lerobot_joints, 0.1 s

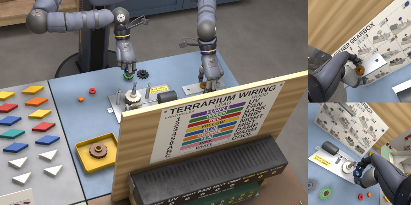R joints 90 39 -84 115 56 -88 79, 538 -117 160, 0 0 -100, 100 -8 -1, 24, tips 15 27 125, 24 66 126, 6 65 125, -10 41 57, -22 41 52. L joints 94 12 -76 45 63 -69 30, 768 102 222, 2 0 -100, -100 7 -2, 39, tips 16 -19 124, 24 -72 126, 7 -73 125, -10 -43 56, -22 -42 51. Torso joints 624. Camera 1674 -745 1571, -52 36 -78, 43 89 13
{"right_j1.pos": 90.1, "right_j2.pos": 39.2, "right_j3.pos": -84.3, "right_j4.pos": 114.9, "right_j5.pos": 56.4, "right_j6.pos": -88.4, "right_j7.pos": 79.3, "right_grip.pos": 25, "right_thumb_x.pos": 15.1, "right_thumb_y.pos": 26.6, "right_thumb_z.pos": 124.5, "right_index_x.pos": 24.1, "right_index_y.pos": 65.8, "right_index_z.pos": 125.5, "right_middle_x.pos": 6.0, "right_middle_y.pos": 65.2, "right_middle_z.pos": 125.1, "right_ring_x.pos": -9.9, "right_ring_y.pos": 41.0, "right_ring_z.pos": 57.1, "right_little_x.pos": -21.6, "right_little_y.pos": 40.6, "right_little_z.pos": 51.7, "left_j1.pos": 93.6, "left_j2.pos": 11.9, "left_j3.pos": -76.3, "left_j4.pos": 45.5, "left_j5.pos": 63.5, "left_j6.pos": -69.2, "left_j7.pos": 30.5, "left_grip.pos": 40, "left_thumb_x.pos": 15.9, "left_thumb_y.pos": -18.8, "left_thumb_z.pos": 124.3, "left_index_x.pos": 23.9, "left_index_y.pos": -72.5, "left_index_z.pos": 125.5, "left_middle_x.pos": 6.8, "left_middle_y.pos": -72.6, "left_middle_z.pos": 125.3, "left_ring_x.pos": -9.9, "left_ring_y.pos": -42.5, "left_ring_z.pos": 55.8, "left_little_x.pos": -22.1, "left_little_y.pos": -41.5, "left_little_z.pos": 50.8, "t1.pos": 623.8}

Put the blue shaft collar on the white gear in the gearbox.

{"right_j1.pos": 90.3, "right_j2.pos": 35.4, "right_j3.pos": -83.7, "right_j4.pos": 106.1, "right_j5.pos": 56.2, "right_j6.pos": -86.2, "right_j7.pos": 74.8, "right_grip.pos": 10, "right_thumb_x.pos": 16.2, "right_thumb_y.pos": 37.7, "right_thumb_z.pos": 122.0, "right_index_x.pos": 23.1, "right_index_y.pos": 58.9, "right_index_z.pos": 123.8, "right_middle_x.pos": 5.9, "right_middle_y.pos": 60.7, "right_middle_z.pos": 123.5, "right_ring_x.pos": -10.5, "right_ring_y.pos": 41.4, "right_ring_z.pos": 56.7, "right_little_x.pos": -21.2, "right_little_y.pos": 40.6, "right_little_z.pos": 51.6, "left_j1.pos": 93.7, "left_j2.pos": 11.9, "left_j3.pos": -76.3, "left_j4.pos": 45.6, "left_j5.pos": 63.5, "left_j6.pos": -69.3, "left_j7.pos": 30.5, "left_grip.pos": 25, "left_thumb_x.pos": 17.0, "left_thumb_y.pos": -38.9, "left_thumb_z.pos": 120.2, "left_index_x.pos": 22.7, "left_index_y.pos": -62.1, "left_index_z.pos": 123.5, "left_middle_x.pos": 6.6, "left_middle_y.pos": -64.5, "left_middle_z.pos": 123.3, "left_ring_x.pos": -10.0, "left_ring_y.pos": -42.7, "left_ring_z.pos": 55.6, "left_little_x.pos": -21.8, "left_little_y.pos": -41.5, "left_little_z.pos": 50.7, "t1.pos": 623.8}
